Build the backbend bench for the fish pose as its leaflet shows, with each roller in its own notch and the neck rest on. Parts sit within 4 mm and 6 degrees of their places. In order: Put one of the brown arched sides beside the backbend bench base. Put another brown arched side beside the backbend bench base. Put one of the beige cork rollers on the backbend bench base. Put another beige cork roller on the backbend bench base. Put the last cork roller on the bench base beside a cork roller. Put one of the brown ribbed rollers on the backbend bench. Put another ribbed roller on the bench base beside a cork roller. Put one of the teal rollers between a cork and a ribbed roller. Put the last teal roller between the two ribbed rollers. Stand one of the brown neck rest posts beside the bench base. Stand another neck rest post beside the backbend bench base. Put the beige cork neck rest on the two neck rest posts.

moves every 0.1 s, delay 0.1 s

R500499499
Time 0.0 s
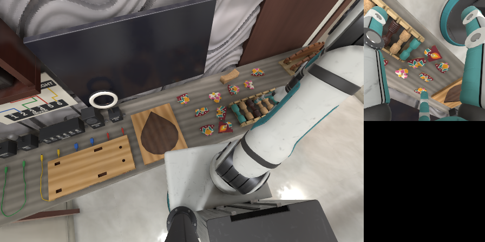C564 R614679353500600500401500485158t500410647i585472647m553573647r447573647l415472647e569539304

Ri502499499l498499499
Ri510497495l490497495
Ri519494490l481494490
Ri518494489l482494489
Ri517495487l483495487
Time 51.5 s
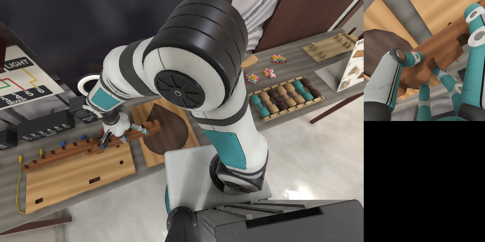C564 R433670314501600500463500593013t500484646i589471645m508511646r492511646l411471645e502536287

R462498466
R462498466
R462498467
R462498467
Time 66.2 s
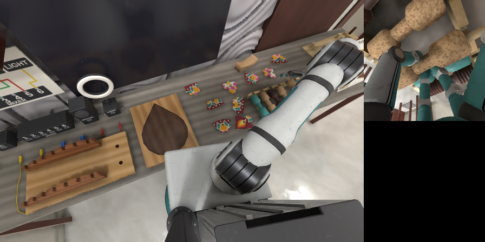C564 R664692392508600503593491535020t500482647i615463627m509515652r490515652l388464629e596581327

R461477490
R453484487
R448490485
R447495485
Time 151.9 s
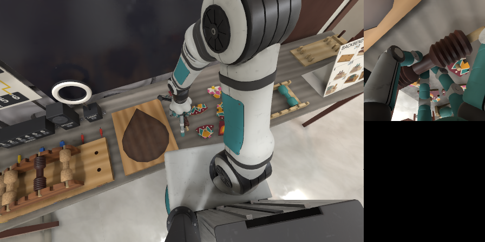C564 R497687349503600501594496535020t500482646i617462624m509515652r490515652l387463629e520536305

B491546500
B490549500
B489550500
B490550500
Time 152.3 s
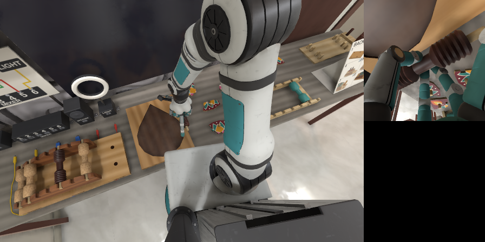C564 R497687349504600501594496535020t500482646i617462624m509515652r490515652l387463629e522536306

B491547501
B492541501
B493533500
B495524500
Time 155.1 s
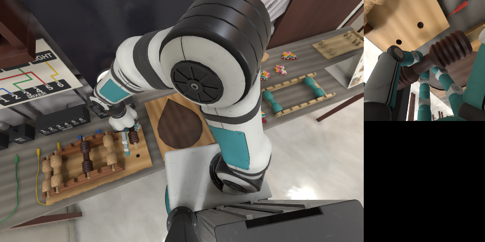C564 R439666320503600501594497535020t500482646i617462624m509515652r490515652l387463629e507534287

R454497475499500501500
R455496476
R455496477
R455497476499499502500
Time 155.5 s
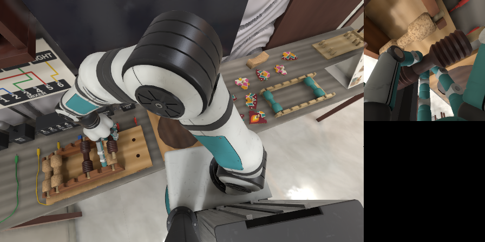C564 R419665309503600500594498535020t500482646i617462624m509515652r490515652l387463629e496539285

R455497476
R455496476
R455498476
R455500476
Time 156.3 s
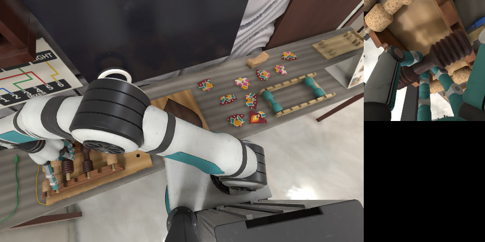C564 R379666289502600499593499536020t500482646i617462624m509515652r490515652l387463629e472558279

R478518488
R485521492
R492522496
R498520499
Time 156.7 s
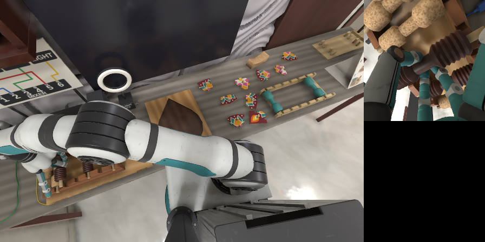C564 R370675284502600499593499536020t500482646i617462624m509515652r490515652l387463629e463571277

R501512500
hold
R501498500500500501500
hold
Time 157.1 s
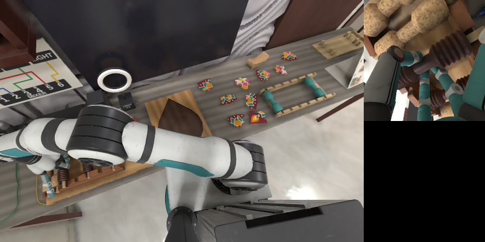C564 R369680284501600499593499536020t500482646i617462624m509515652r490515652l387463629e461574277

hold
R501500500500500501500
R501501500
R502502500
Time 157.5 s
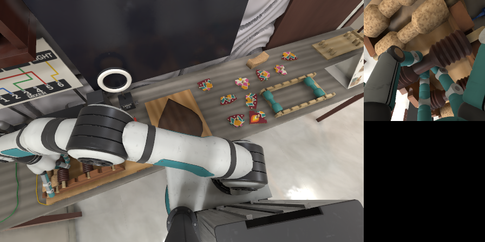C564 R369680284500600499593500536020t500482646i617462624m509515652r490515652l387463629e462573277

R502503500
R501503500
R501503500
R501503500
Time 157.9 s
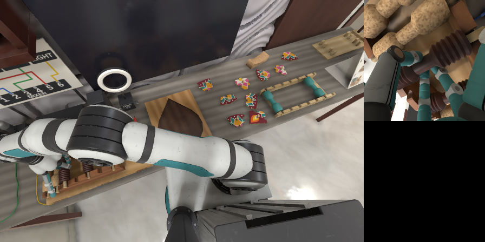C564 R369682284500600499593500536020t500482646i617462624m509515652r490515652l387463629e461574277

R501504500
R501504500
R502503500
R502503500
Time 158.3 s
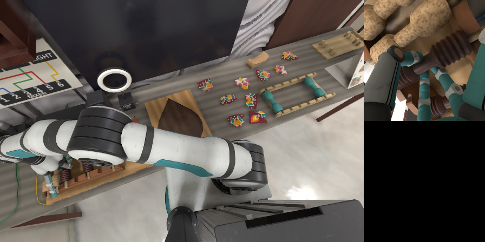C564 R369684284500600499593500536020t500482646i617462624m509515652r490515652l387463629e461575277

R501503500
hold
hold
hold
Rt500500501m499494498r501494498
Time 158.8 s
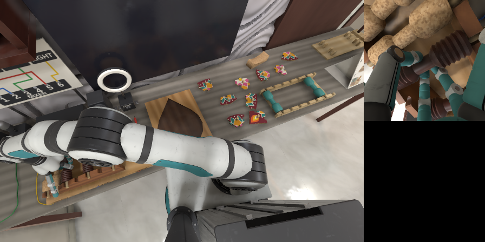C564 R369686284500600499593500536020t500482645i617462624m509515652r490515652l387463629e460576277

Rt500499500m500499500r500499500
R501498499m500501500r500501500
Rm501501500r499501500
Rt500500499m501501499r499501499
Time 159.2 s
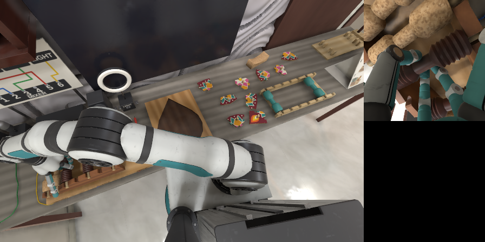C564 R369686284500600499593500536023t500480646i617462624m510517652r490516652l387463629e460576277

R502498500m501501499
R502496500t500495499m503503498r496503498
R501493500t500490500i498501502m505504496r495505496
R501487500t500488501i497501503m506506497r494507496
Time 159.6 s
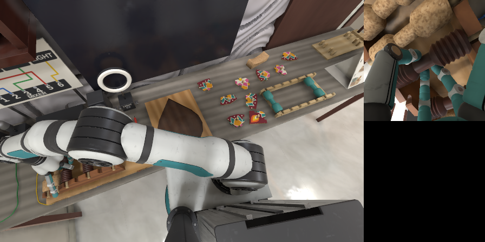C564 R369685284500600499593500536028t500477645i617462625m511518650r488518650l387463629e461575277

R502479501t500493501i497501503m504504497r497504497
R507472503t500499501i498500502m502501499r499501499
R513469506m500499499
R525472511t500503500
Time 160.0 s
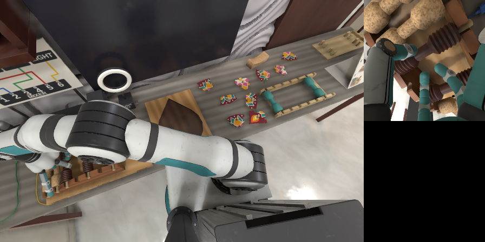C564 R371675285500600499593501536041t500469647i614463628m516522647r484522647l387463629e463570277

R536478516i499500501
R544484520t500503500r500499500
R548490522t500503500
R550495523t500503500
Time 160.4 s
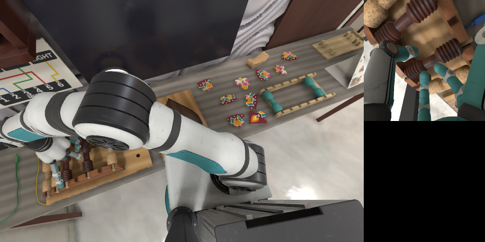C564 R387667292499600499593501536038t500472647i613463629m515521647r484521647l387463629e474556280

R550498523
R550499523
R550500522
R550501522500501498500
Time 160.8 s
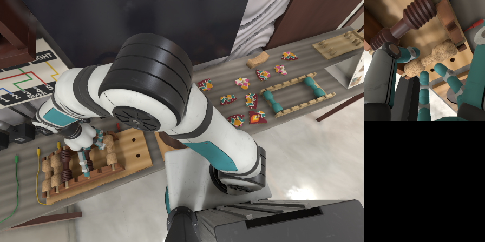C564 R409666302499600499593501536036t500474646i613463629m515521647r484521647l387463629e488544283

R550501523
R550501523501500499500
R550501523
R550501523
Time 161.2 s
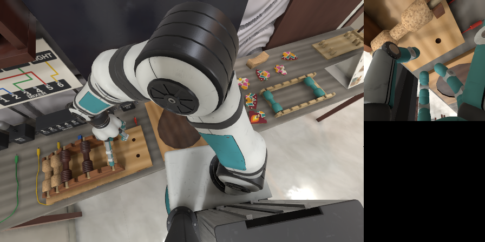C564 R433667314500600499594500535036t500474646i613463629m515521647r484521647l387463629e503536286

R550501523500500498500
R550501522
R550501522501500499500
R550501523
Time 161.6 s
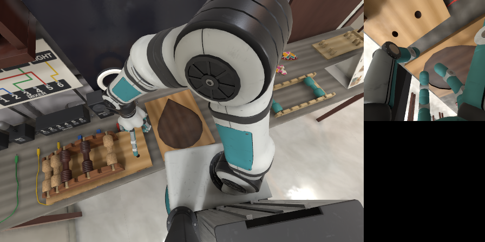C564 R452668322501600499593499535036t500474646i613463629m515521647r484521647l387463629e511532286

R550501523
R549501523501500498500
R550500522
R550501522
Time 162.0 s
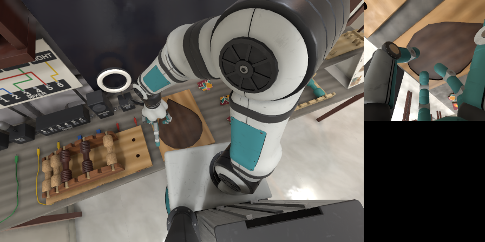C564 R477669334502600500593498535036t500474646i613463629m515521647r484521647l387463629e523529286

R550501522
R551501521
R551501520501501498500
R552501520
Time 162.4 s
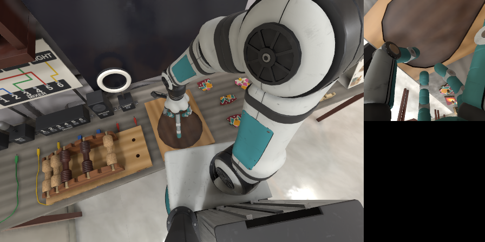C564 R496669342502600500594498535036t500474646i613463629m515521647r484521647l387463629e528529286

R552501520
R552501518
R552501517501500498500
R553501517
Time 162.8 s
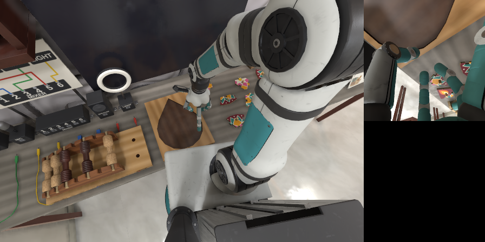C564 R518670350503600500594497535036t500474646i613463629m515521647r484521647l387463629e533528288

R553501516
R553501515
R554501515501500498500
R554501515
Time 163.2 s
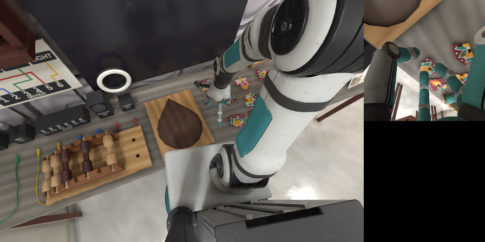C564 R541671357504600501594496535036t500474646i613463629m515521647r484521647l387463629e538529291

R554501514
R554501514
R554501514501500498500
R554501514
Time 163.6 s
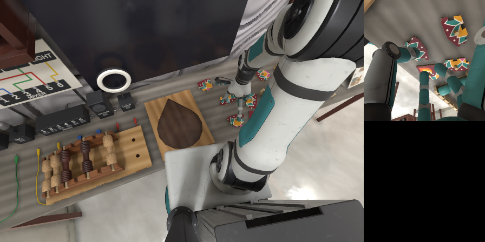C564 R565672362505600501594495535036t500474646i613463629m515521647r484521647l387463629e545531297

R554501514
R554501514
R554501514500500498500
R553502514
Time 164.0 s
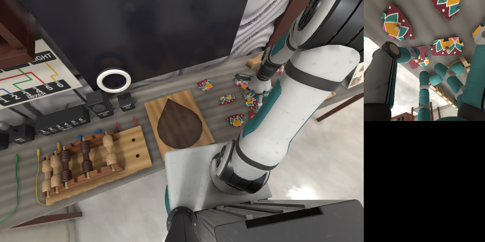C564 R591673369506600502594494535036t500474646i613463629m515521647r484521647l387463629e556536305

R553503514
R553506513
R551509512
R546513511
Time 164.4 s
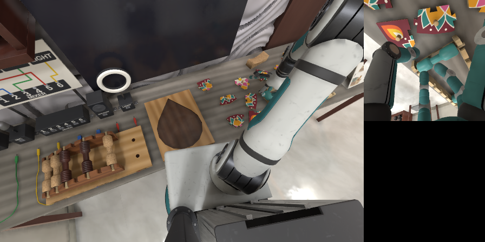C564 R611675374506600502594494535036t500474646i613463629m515521647r484521647l387463629e565541311

R541518510
R533523508501501499500
R523525506
R511515503
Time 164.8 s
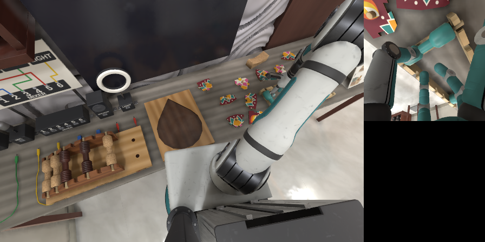C564 R628684378506600502594494534036t500474646i613463629m515521647r484521647l387463629e576551318

R503504500
hold
hold
hold
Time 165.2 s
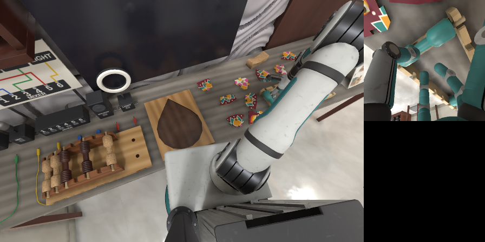C564 R630687379507600502594493534036t500474646i613463629m515521647r484521647l387463629e579554320

hold
hold
R498499499
hold
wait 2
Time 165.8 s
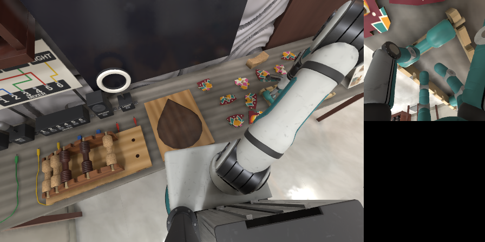C564 R630687379507600502594493534036t500474646i613463629m515521647r484521647l387463629e579554320

R501509499
R502517499
R502513499
R501503500
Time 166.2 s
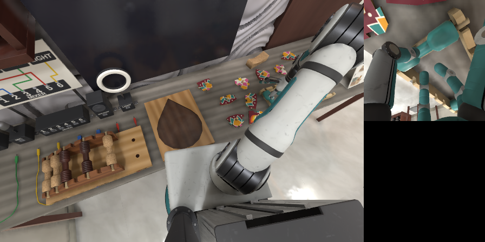C564 R630692379507600502594493534036t500474646i613463629m515521647r484521647l387463629e580556321

hold
hold
R499510499500499499500
R498521499501499498500
R499524499
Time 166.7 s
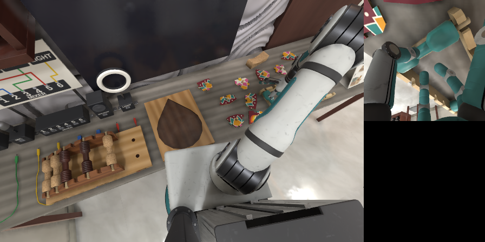C564 R630694379507600502594492534036t500474646i613463629m515521647r484521647l387463629e581558323

R499521499
R500512499
hold
hold
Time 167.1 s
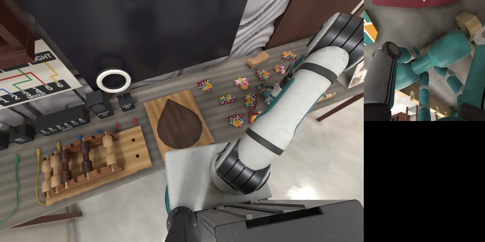C564 R630703379509600503593491535036t500474646i613463629m515521647r484521647l387463629e583563326

hold
R499499499t500508500i504499496m495493500r505494500
hold
Rt500506500m495493500r505494500
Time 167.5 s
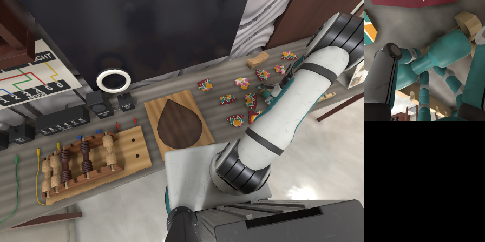C564 R630703379509600503593491535026t500479647i615463627m512517647r487517647l387463629e583563326

Rt500504500m495493500r505493500
Rt500505499r504493500
Rt500507497m496493499r504493499
Rt500509496m497492499r503492499
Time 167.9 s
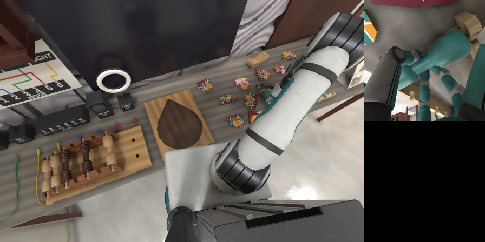C564 R630703379509600503593491535022t500480648i617462625m510515649r490515649l387463629e583563326

Rt500510494r502492499
Rt500511493m498491498r502490498
Rt500511493m497488497r503488497
hold
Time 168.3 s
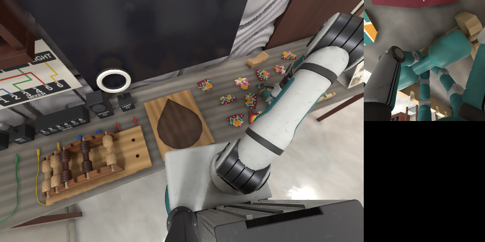C564 R630703379509600503593491535021t500482646i617462625m510516651r490515652l387463629e583563326

hold
R499486499
R498473498
R492470497
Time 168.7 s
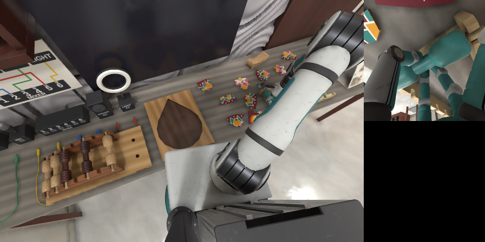C564 R630699379509600503593491535020t500481646i617462625m510515652r490514652l387463629e582561325

R483475495
R471480493
R460483490
R452486488
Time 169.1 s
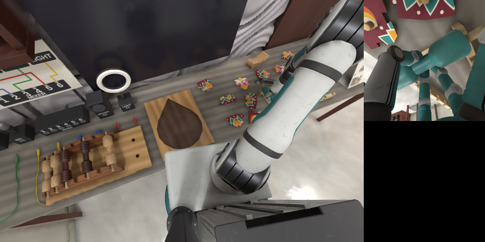C564 R620689376509600503593491535020t500481646i617462625m510515652r490514652l387463629e576552320

R448489487
R448491486499500501500
R448492486
R447493486
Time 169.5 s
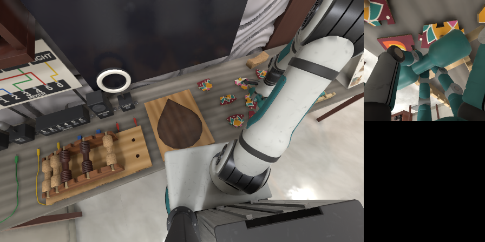C564 R598685371509600503593491535020t500481646i617462625m510514652r490514652l387463629e564543315

R447493486500500502500
R448493487
R448494487
R448494486
